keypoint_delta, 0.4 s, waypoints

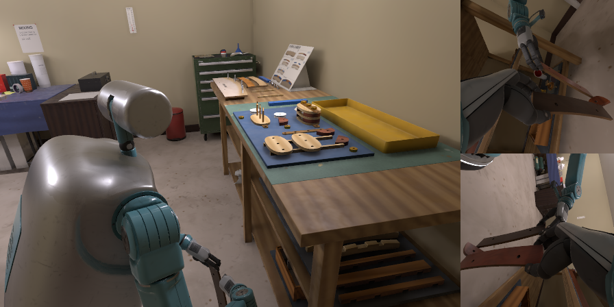R -23 898 744, 27 79 55, -72 -21 66, 39, tips 15 21 124, 21 79 125, 4 70 125. L -116 902 863, 46 87 16, -76 30 57, 38, tips 16 -19 125, 22 -77 125, 4 -65 123. Base. Camera 1266, -2 41 91, 100 5 0

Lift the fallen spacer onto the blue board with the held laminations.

R500396501487497512508502492t506532489i499469491m500499500 L500395500513494491490503508t506472493i498526493m500500500 B500500500
